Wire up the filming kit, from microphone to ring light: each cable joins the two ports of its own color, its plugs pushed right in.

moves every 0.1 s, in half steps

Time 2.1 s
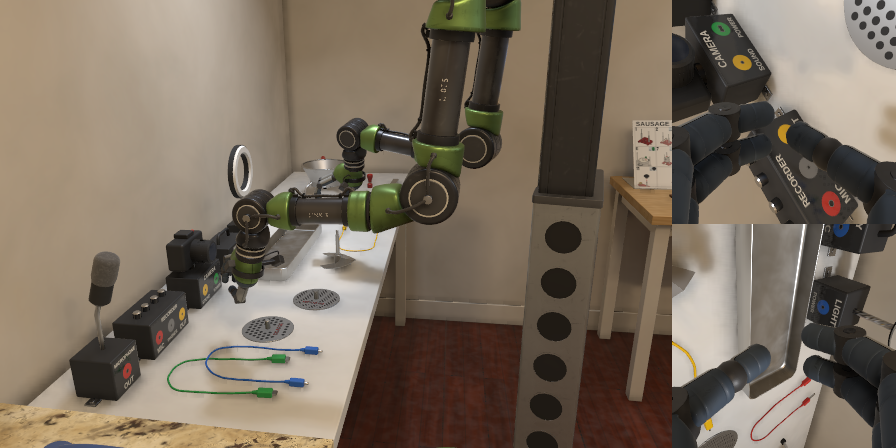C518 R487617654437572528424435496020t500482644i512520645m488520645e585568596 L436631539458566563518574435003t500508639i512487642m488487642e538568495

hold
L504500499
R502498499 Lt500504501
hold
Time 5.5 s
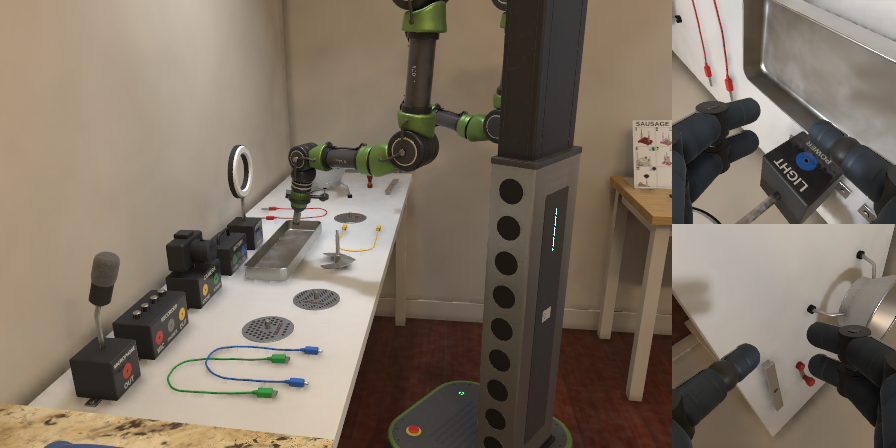C518 R553616763450571549428435522030t500476645i512523646m488523646e624568673 L464632674485566574490573432031t500525645i512477646m488477646e544568596

hold
L507496504501510504500
L513490504502522509500
L521484500503542518500
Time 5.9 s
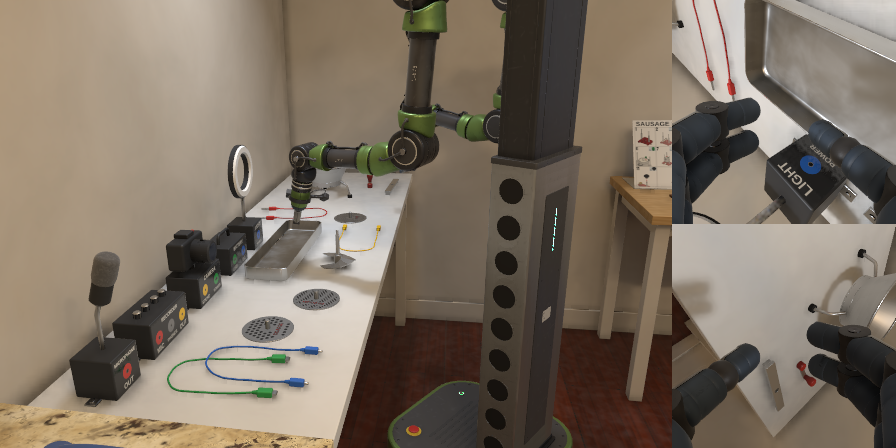C518 R553617764450571549428435522030t500476645i512523646m488523646e624568674 L464631675486566574488573433031t500525645i512477646m488477646e544568596

L530480498503560526500
L533478495503574532500
L533478493501578538500
L531482488498580541500
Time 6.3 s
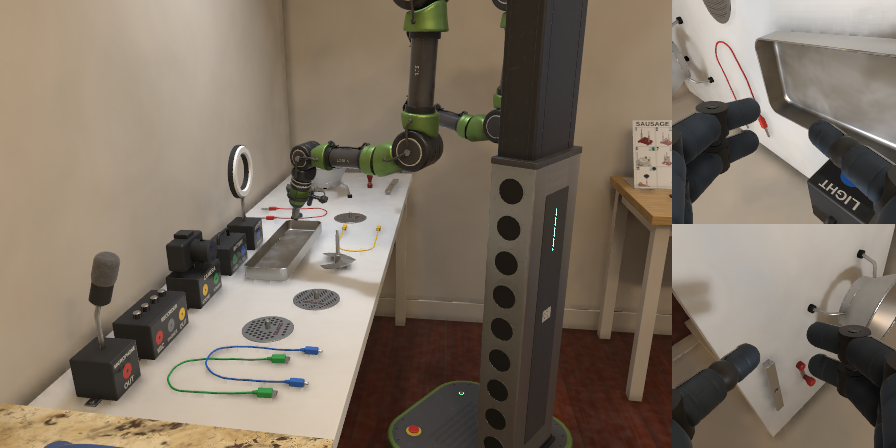C518 R553617763450571549428435522030t500476645i512523646m488523646e624568674 L469628675503564577455569444031t500525645i512477646m488477646e547568594

L528486481495578544500
L522492475492576548500
L517496470490574549500
L508500465487572552500
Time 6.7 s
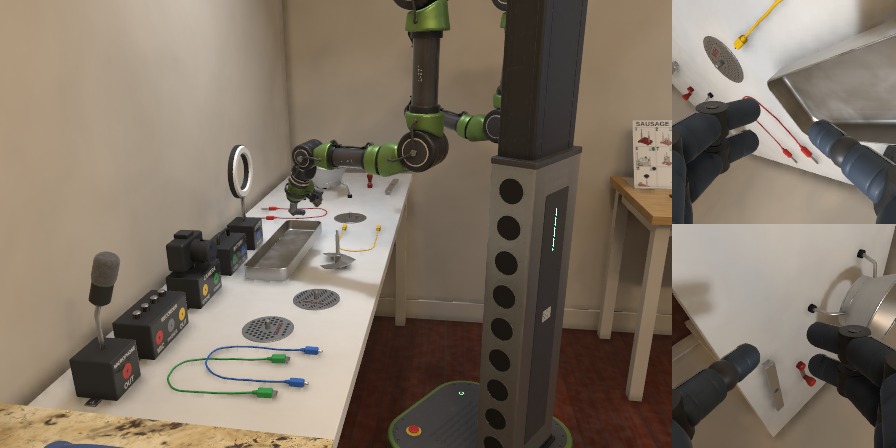C518 R553617763450571549428435522030t500476645i512523646m488523646e624568674 L473627672517569570421553468031t500525645i512477646m488477646e550568592

L503504461486570554500
L493508460484568556500
L487516459481564557500
L479526458479560556500
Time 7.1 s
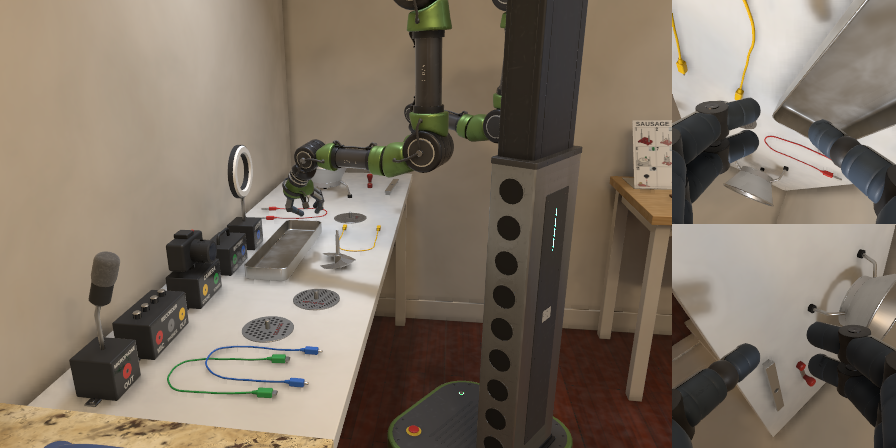C518 R553617763450571549428435522030t500476645i512523646m488523646e624568674 L473628666520580557403526497031t500525645i512477646m488477646e553568590

L476534460480552555500
L479538467483540543500
L486538477488524528500
L492528485494512515500
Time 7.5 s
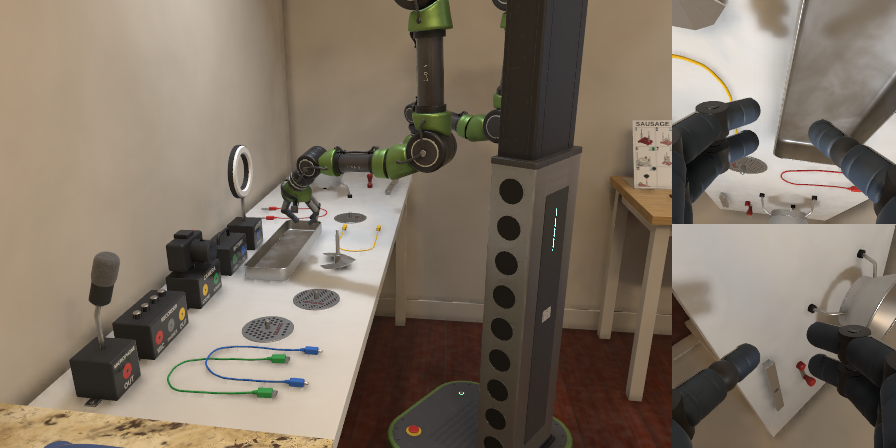C518 R553617763450571549428435522030t500476645i512523646m488523646e624568674 L469634660511588545402503520031t500525645i512477646m488477646e554568590

hold
hold
hold
L502500499
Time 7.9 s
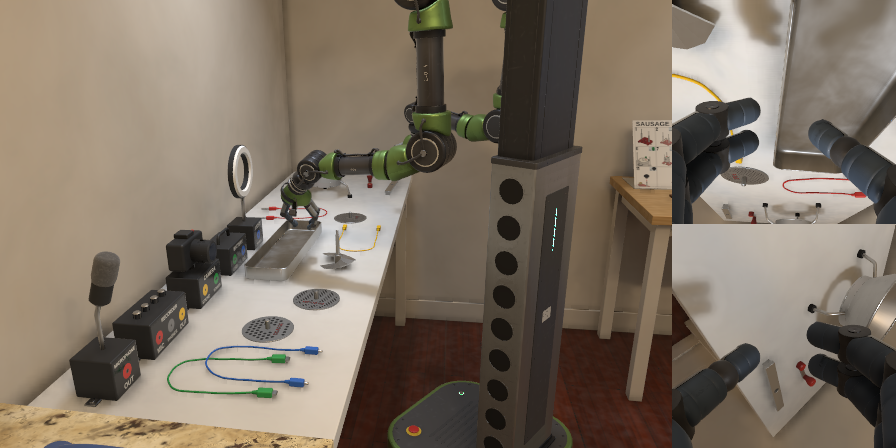C518 R553617763450571549428435522030t500476645i512523646m488523646e624568674 L469636660510589544402500522031t500525645i512477646m488477646e554568590

hold
L502502501
L505514512
L508530523
L510550536
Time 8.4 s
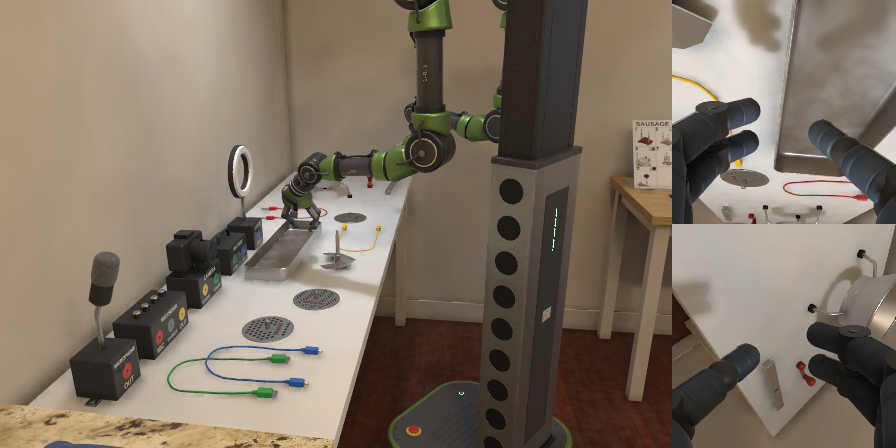C518 R553617763450571549428435522030t500476645i512523646m488523646e624568674 L470639662510589544402500522031t500525645i512477646m488477646e554568590

L510562543
L510570545499502502500
L511570541
L509562534
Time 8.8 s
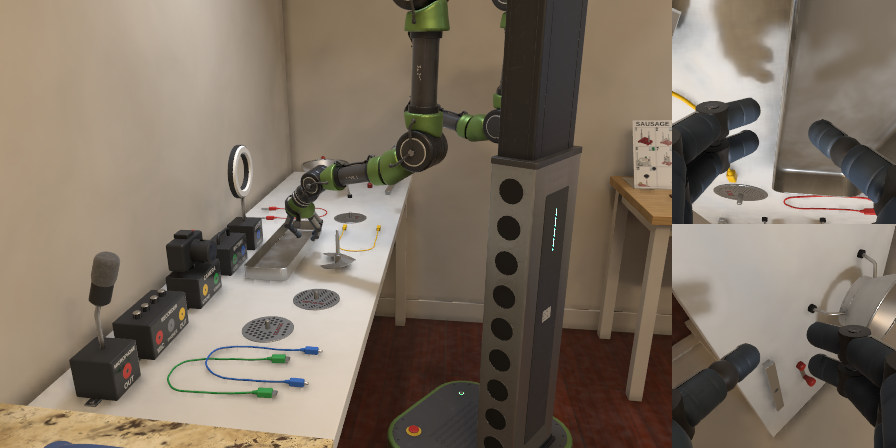C518 R553617763450571549428435522030t500476645i512523646m488523646e624568674 L471649668510589544403500522031t500525645i512477646m488477646e549568593

L509554526
L506538516502500501500
L505526510
L503514505
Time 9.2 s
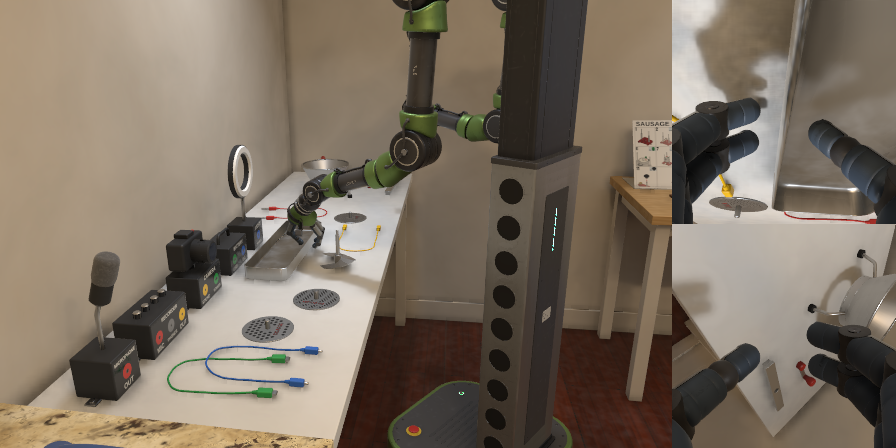C518 R553617763450571549428435522030t500476645i512523646m488523646e624568674 L472655671510589544403500522031t500525645i512477646m488477646e546568595

hold
hold
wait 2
Lt500496500i500504500m500504500
hold
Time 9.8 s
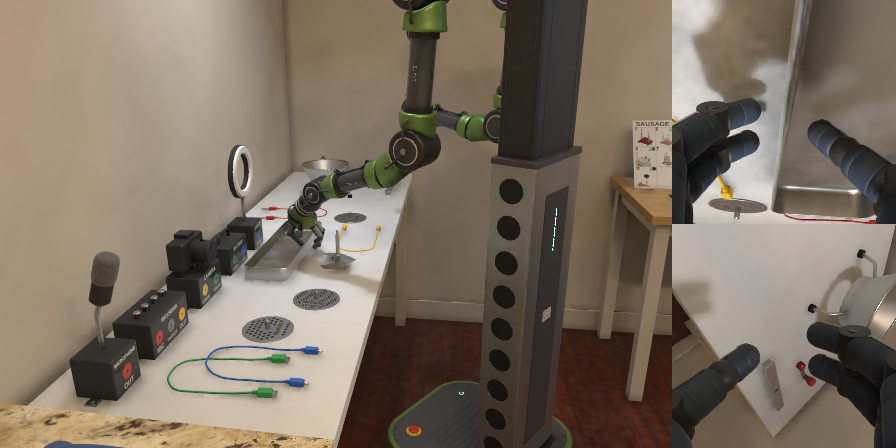C518 R553617763450571549428435522030t500476645i512523646m488523646e624568674 L472656672510589544403500522028t500523645i512478646m488478646e545568595

Lt500496500
Lt500496500i500504500m500504500
Lt500496500i500504500m500504500
Lt500496500i500504500m500504500
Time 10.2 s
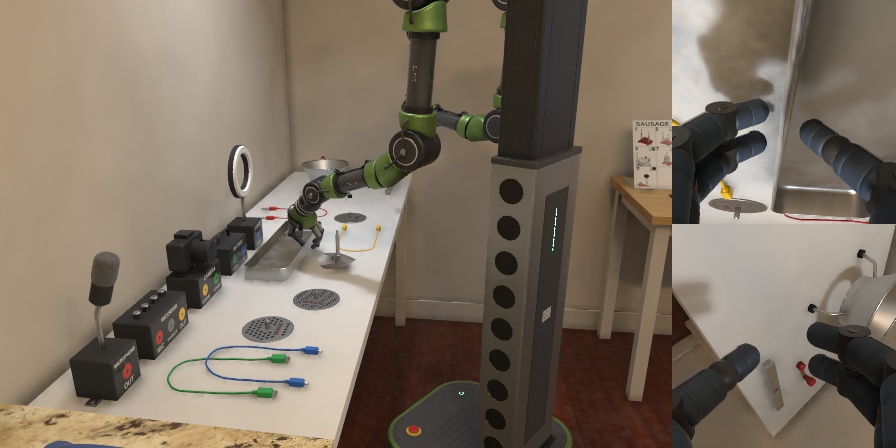C518 R553617763450571549428435522030t500476645i512523646m488523646e624568674 L472656672510589544403500522019t500518645i512482646m488482646e545568595

Lt500496500i500504500m500504500
Lt500496500i500504500m500504500
Lt500496500i500504500m500504500
Lt500496500i500504500m500504500
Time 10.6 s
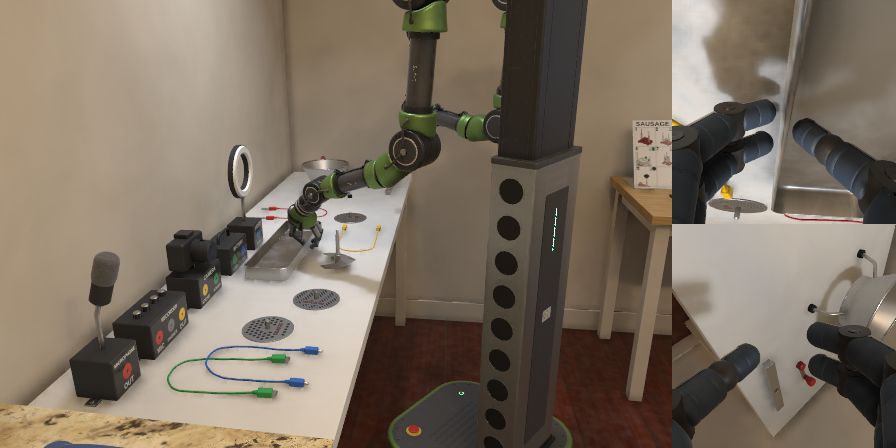C518 R553617763450571549428435522030t500476645i512523646m488523646e624568674 L472656672510589544403500522011t500514645i512486646m488486646e545568595

Lt500496500i500504500m500504500
Lt500496500i500504500m500504500
Lt500496500i500504500m500504500
Lt500496500i500504500m500504500
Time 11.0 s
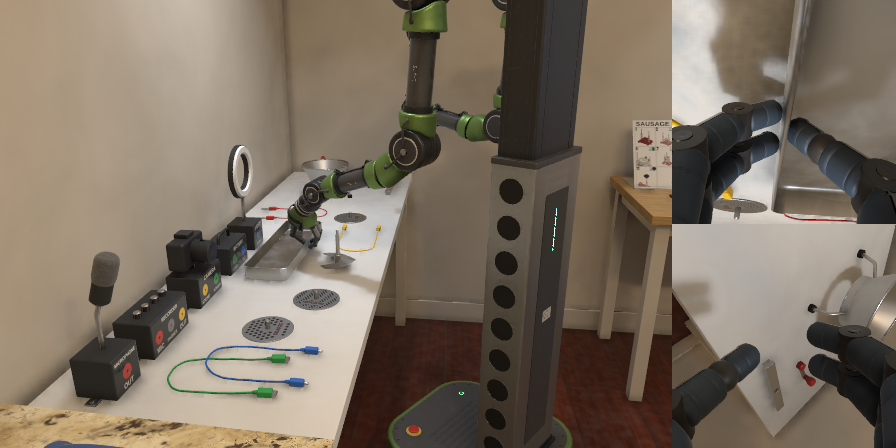C518 R553617763450571549428435522030t500476645i512523646m488523646e624568674 L472656672510589544403500522001t500509645i512491647m488491647e545568595

Lt500495500i500504500m500504500
Lt500496498i500503499m500503499
Lt500487493i500510495m500510495
Lt500479487i500517491m500517491
Lt500477485i500519490m500519490
Lt500477486
hold
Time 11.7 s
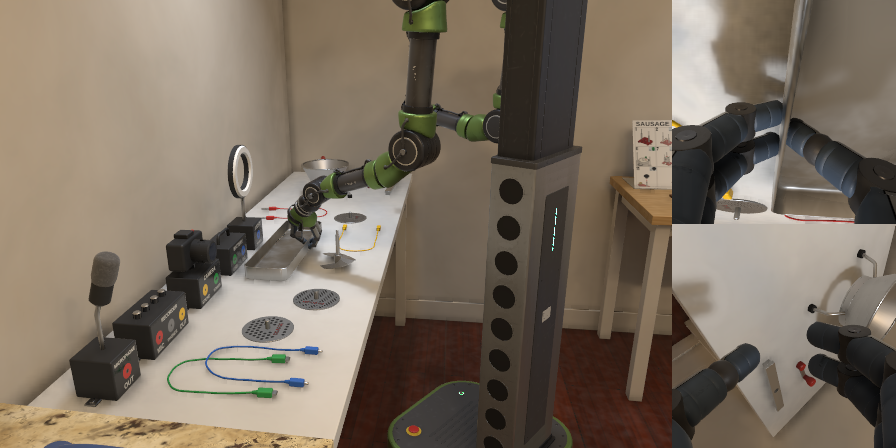C518 R553617763450571549428435522030t500476645i512523646m488523646e624568674 L472656672510589544403500522000t500507644i512493646m488493646e545568596

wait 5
L503498497
L508498494
L516498488
L526496481
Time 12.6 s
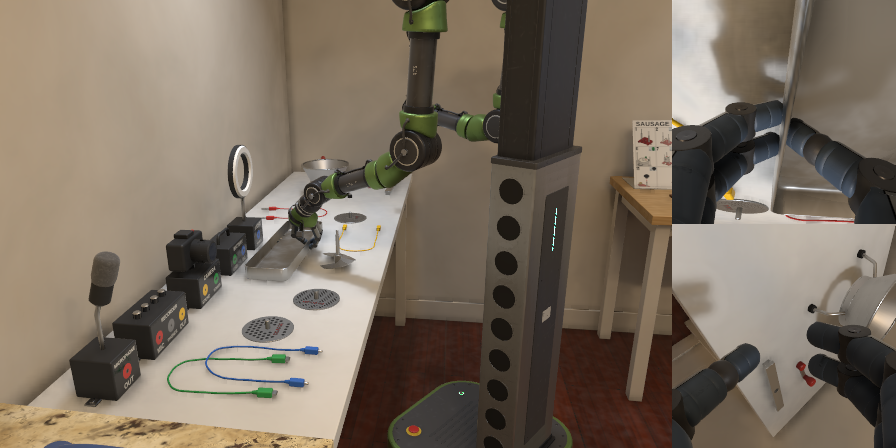C518 R553617763450571549428435522030t500476645i512523646m488523646e624568674 L473656671510589544403500522000t500507644i512493646m488493646e546568595

L534496477
L536498475
L531498478
L525498485
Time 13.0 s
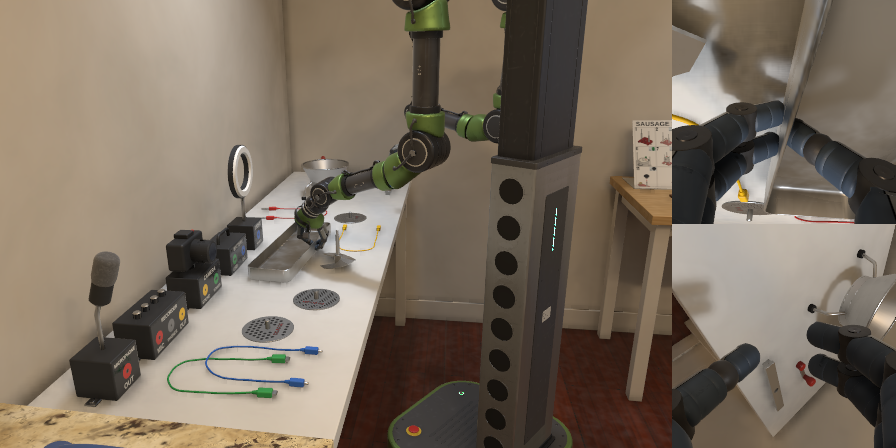C518 R553617763450571549428435522030t500476645i512523646m488523646e624568674 L477656668510589544403500522000t500507644i512493646m488492646e550568591

L515498490
L510498495t500478487m500520490
L506498495
hold
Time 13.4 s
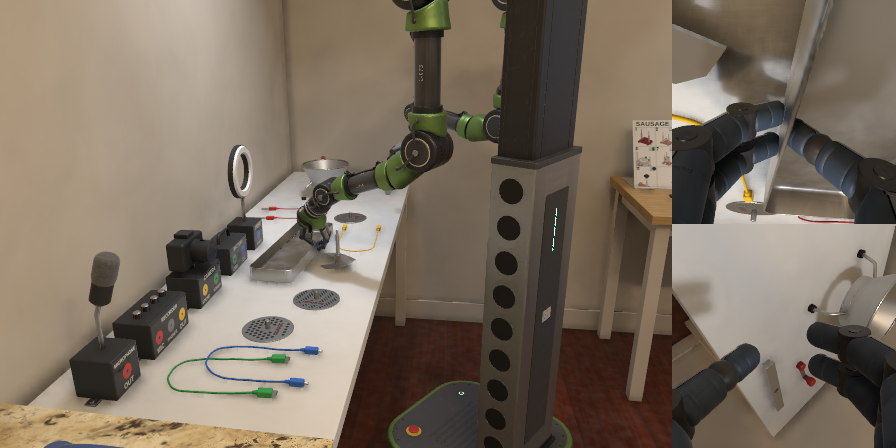C518 R553617763450571549428435522030t500476645i512523646m488523646e624568674 L479656667510589544403500523000t500507644i512493646m488492646e552568590

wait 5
L499496498
hold
hold
hold
Lt500483491i500514493m500515492
Lt500494497i500505498m500505498
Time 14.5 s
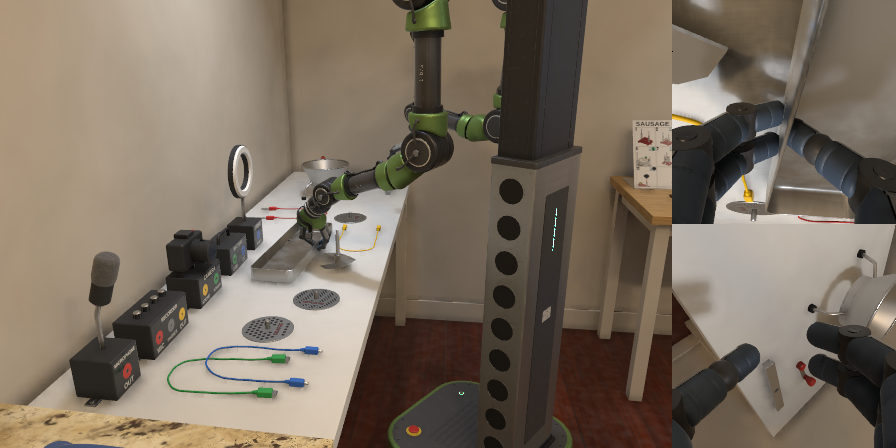C518 R553617763450571549428435522030t500476645i512523646m488523646e624568674 L479656667510589544403500522000t500507644i512493646m488492646e552568590

Lt500501500i500499500m500499500
Lt500502500i500498500m500498500
Lt500503500i500497500m500497500
Lt500504500i500496500m500496500
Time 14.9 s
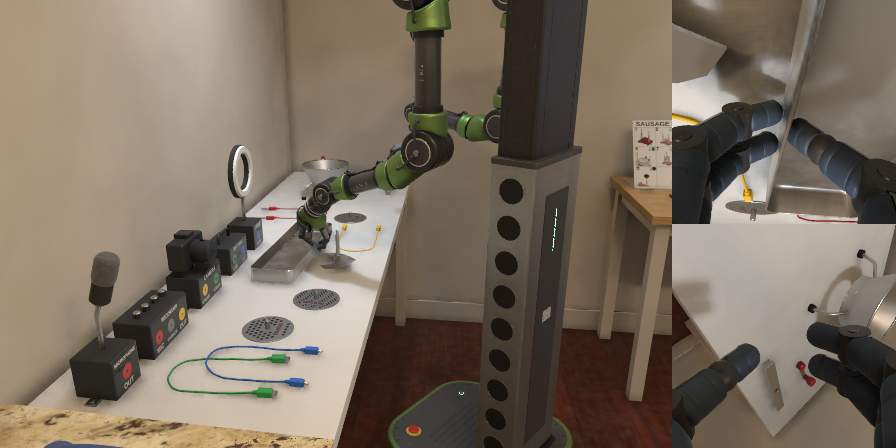C518 R553617763450571549428435522030t500476645i512523646m488523646e624568674 L479656667510589544403500522003t500510645i512490646m488489646e552568590

Lt500513500i500488500m500488500
Lt500513500i500487500m500488500
hold
Lt500506500
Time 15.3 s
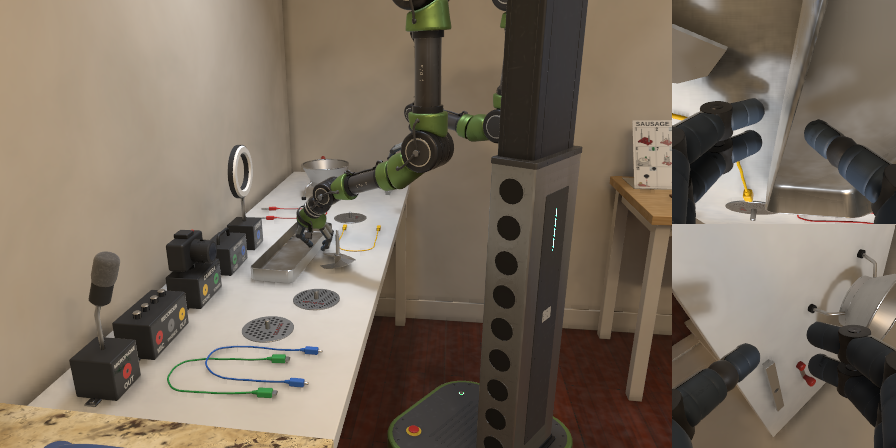C518 R553617763450571549428435522030t500476645i512523646m488523646e624568674 L479656666510589544403500522028t500523645i512478646m488478646e552568590

Lt500503501
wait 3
L502496499
R502500494 L501486502
R501502488 L502470509502500501500
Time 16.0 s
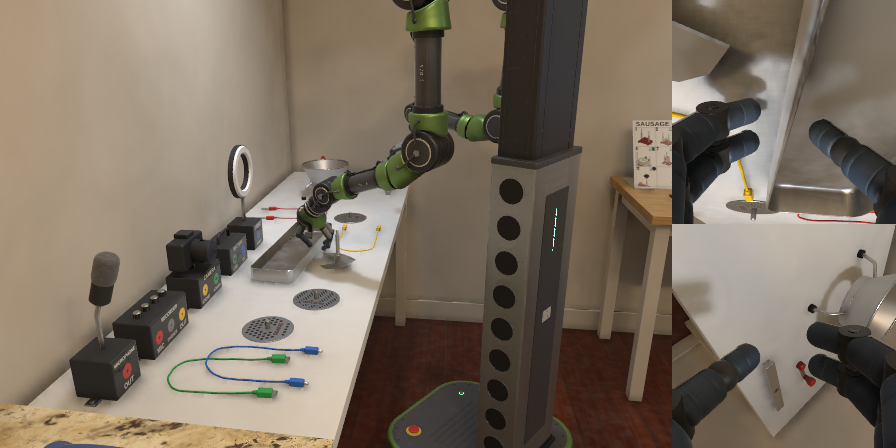C518 R553617763450571549428435522030t500476645i512523646m488523646e624568674 L479655667510589544402500522031t500525646i512477646m488477646e552568590

R502506478499500502500 L500442523504498501500
R501510467497502503500 L501416540508498500500
R502512457496502505500 L502400571514496502500
R503512453496502505500 L508400602522496502500
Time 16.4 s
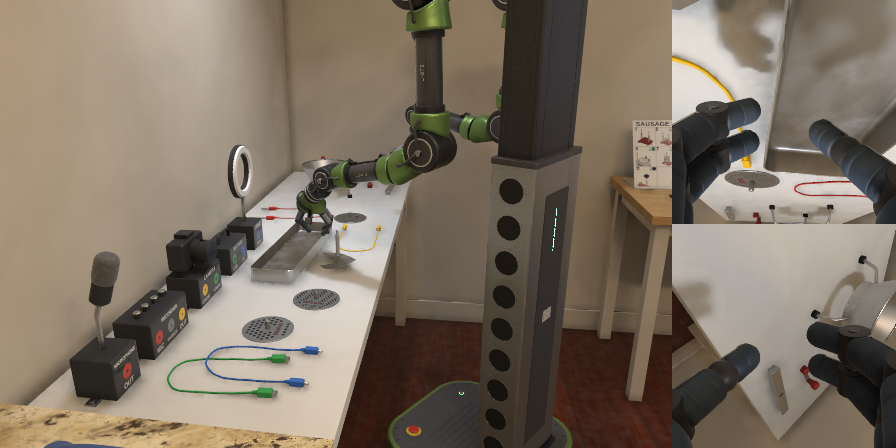C518 R553618758450571549429434523030t500476645i512523646m488523646e626568671 L479643674509587548402498521031t500525646i512477646m488477646e553568589

R503512453496502505500 L516416632527496502500
R502512457 L525436649527500500500
R500512458497500503500 L545464653514504496500
R493514458497498503500 L563488648493508494500
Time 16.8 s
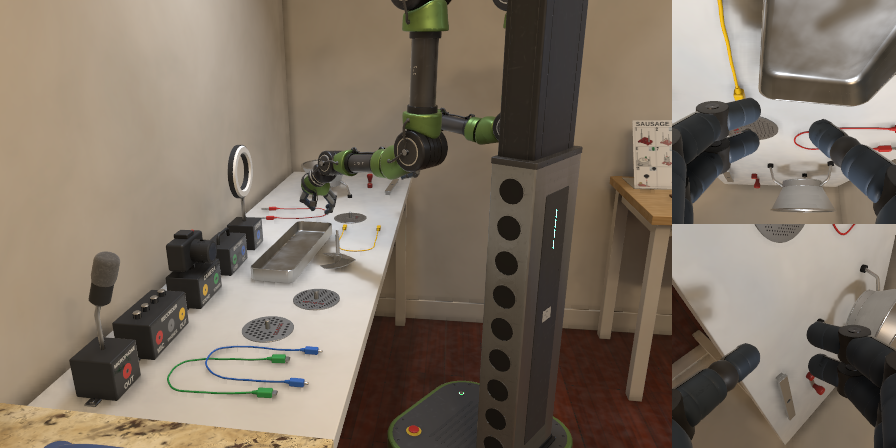C518 R553620753449571548430433525030t500476645i512523646m488523646e629568668 L482634693508581558402496520031t500525646i512477646m488477646e548568593

R486514456497496503500 L579504623466508496500
R479516452497492503500 L585514596445504503500
R473520442496490501500 L582518568432494511500
R468524432496486501500 L575522551432486520500
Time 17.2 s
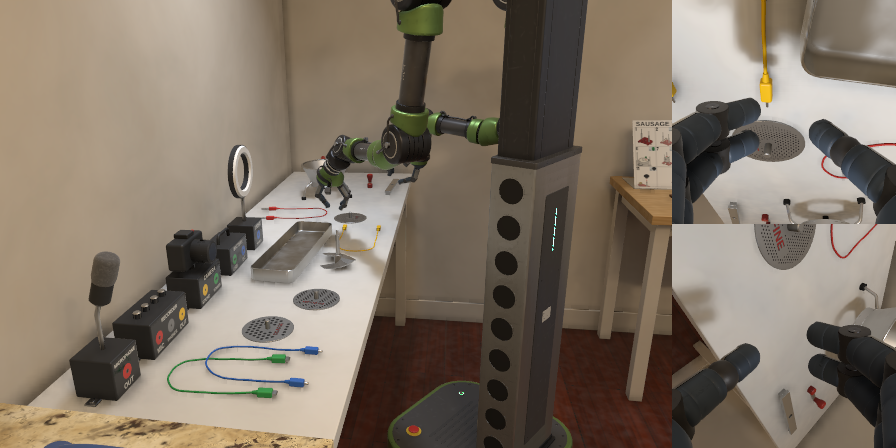C518 R550623746446571545430432524030t500476645i512523646m488523646e632568666 L494637710510592538403501523031t500525646i512477646m488477646e541567608

R468524432496486501500 L558524536446484522500
R474520440496488501500 L541524524463488520500
R483514460 L521518513480492513500
hold
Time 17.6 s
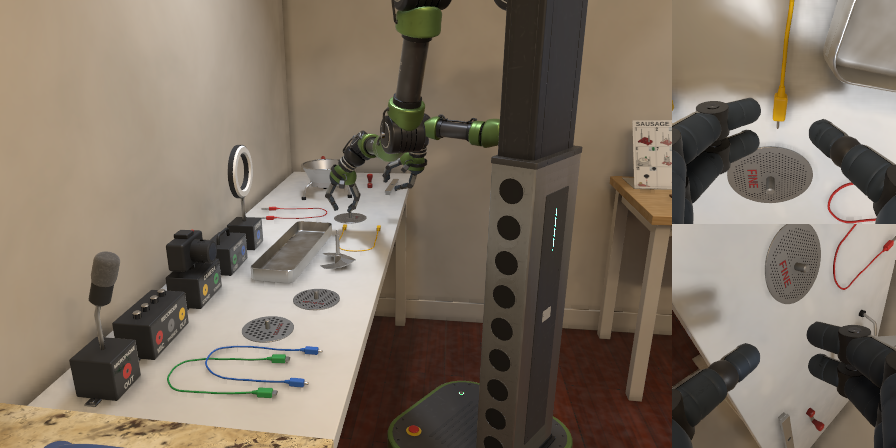C518 R546626736444572540429433521030t500476645i512523646m488523646e634568665 L501641714497599514401495516031t500525646i512477646m488477646e540564622

hold
hold
hold
hold
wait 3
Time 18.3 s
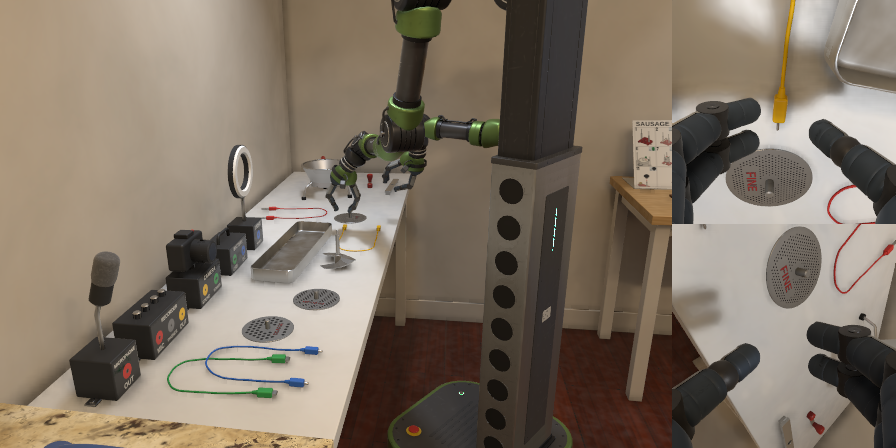C518 R545627735443572540429433521030t500476645i512523646m488523646e634568665 L501641714497599513401495515031t500525646i512477646m488477646e540563623

R499498498
hold
hold
L504510509501500498500
L502522521499502496500
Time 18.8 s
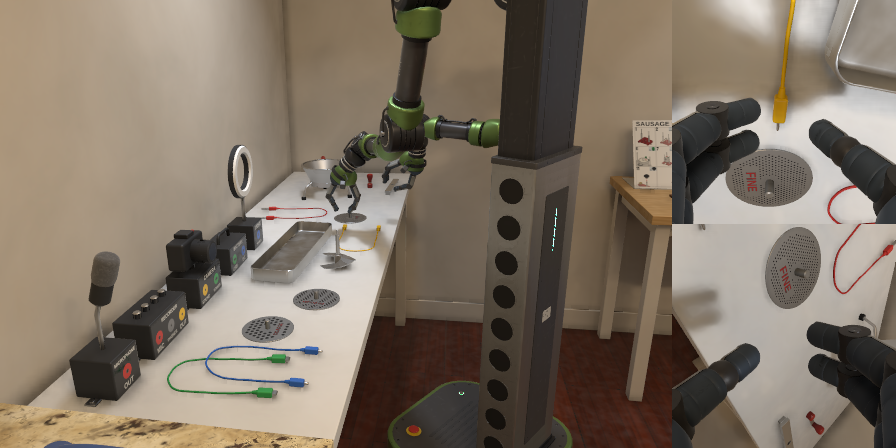C518 R545627735443572540429433521030t500476645i512523646m488523646e634568666 L501642715497599513401495516031t500525646i512477646m488477646e540563624

L503544534498502491500
R501498498 L501562538497502489500
L501574532497502489500
L500574521498500491500
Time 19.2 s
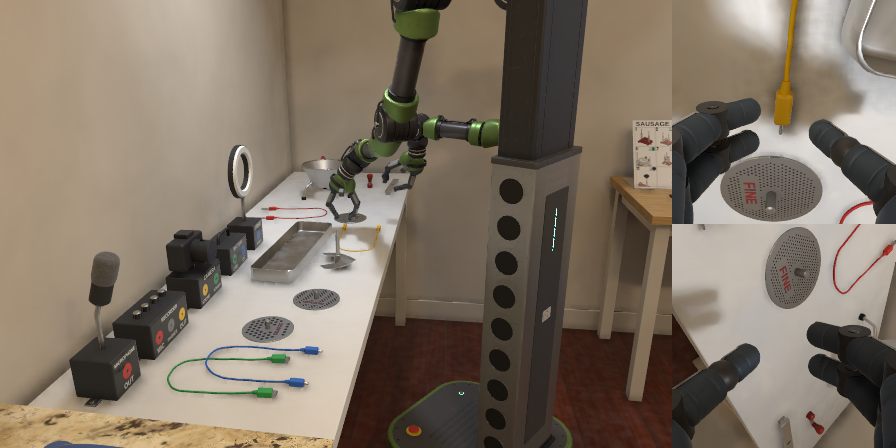C518 R545626735443572540429433521030t500476645i512523646m488523646e634568666 L501650720502599512401500517031t500525646i512477646m488477646e537559634

L501562511500500494500
L501546502
L502526499
hold
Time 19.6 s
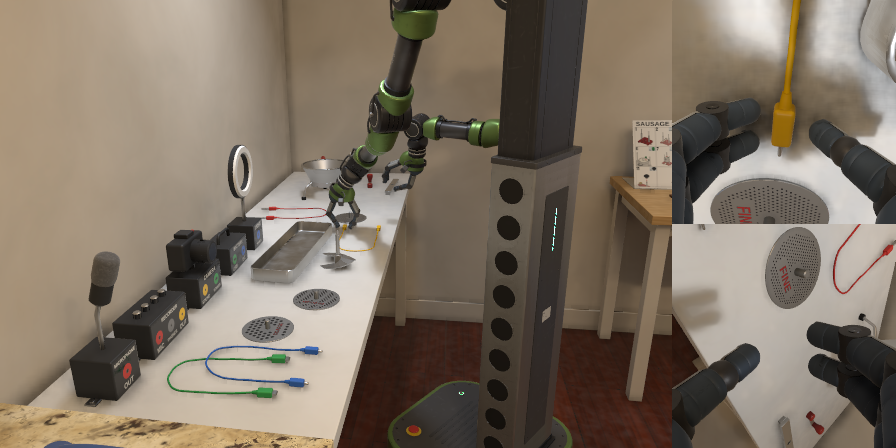C518 R545626735443572540429433521030t500476645i512523646m488523646e634568665 L502659722505599512401503517031t500525646i512477646m488477646e535553643

hold
hold
hold
L501502496t500495500i500503501m500503501
L501504496i500504501m500504501
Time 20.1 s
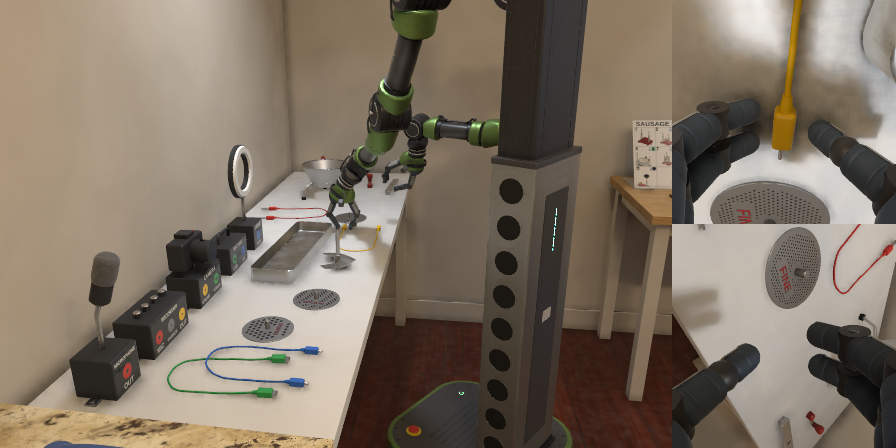C518 R545626735443572540429433521030t500476645i512523646m488523646e634568665 L502659722505599512401503517030t500524646i512477646m488477646e534553644

L502504494t500495500m500505500
L501502496t500495500i500506500m500506500
Lt500495500i500506500m500506500
Lt500495500m500506500
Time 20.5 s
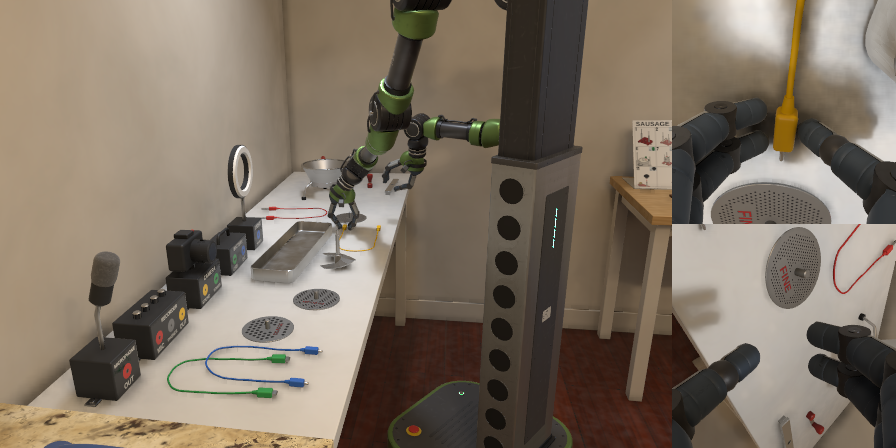C518 R545626735443572540429433521030t500476645i512523646m488523646e634568665 L502659721505599512401503517017t500517646i512481647m488484647e534552645

Lt500495500i500506500m500506500
Lt500495500i500506500m500506500
R498500493500498500500 L499496496t500499500i500506500m500501500
R494502484499498498500 L497490495i500506499m500501499
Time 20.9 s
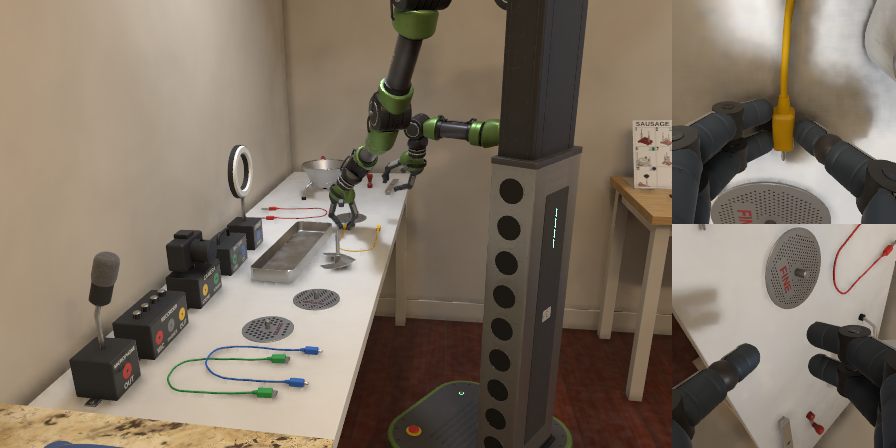C518 R545626735443572540429433520030t500476645i512523646m488523646e634568666 L502659722505599511401503517012t500514646i512485647m488487648e534552645

R487504467495494490500 L495476494502500499500t500494498i500504499m500506498
R480508448492492485500 L494458492505498497500t500485493i500508496m500513495
R474512426490488478500 L490442485512492493500t500477488i500514493m500519492
R471518408489486474500 L484428477522488488500t500476487i500517492m500520491
